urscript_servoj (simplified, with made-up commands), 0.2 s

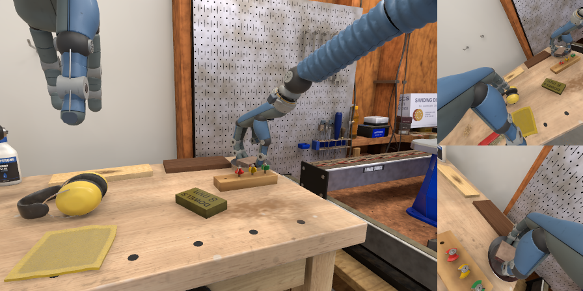R joints 99 7 25 40 -15 -24 -20, 991 -192 46, 4 2 -100, 94 34 5, 55, tips 26 33 198, 42 114 200, 11 114 199, -19 68 90. L joints 153 36 24 121 -97 -37 76, 645 287 271, 0 0 -100, -100 0 0, 154, tips 27 17 196, 37 -167 198, 7 -168 200, -22 -169 194. Torso joints 332. Camera 187 231 299, 91 -34 -22, -35 -94 0
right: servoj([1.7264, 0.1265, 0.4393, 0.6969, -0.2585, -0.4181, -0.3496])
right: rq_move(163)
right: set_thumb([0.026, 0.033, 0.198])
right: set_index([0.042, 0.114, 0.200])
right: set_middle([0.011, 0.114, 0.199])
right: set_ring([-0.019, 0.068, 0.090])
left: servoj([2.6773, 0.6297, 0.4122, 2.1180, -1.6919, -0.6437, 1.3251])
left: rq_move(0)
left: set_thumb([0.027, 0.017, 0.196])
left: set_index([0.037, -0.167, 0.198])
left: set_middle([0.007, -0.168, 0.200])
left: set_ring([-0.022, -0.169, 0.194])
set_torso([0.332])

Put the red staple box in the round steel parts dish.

right: servoj([1.7127, 0.1261, 0.4415, 0.6918, -0.2576, -0.4069, -0.3547])
right: rq_move(188)
right: set_thumb([0.027, 0.038, 0.197])
right: set_index([0.042, 0.112, 0.199])
right: set_middle([0.011, 0.112, 0.199])
right: set_ring([-0.019, 0.069, 0.090])
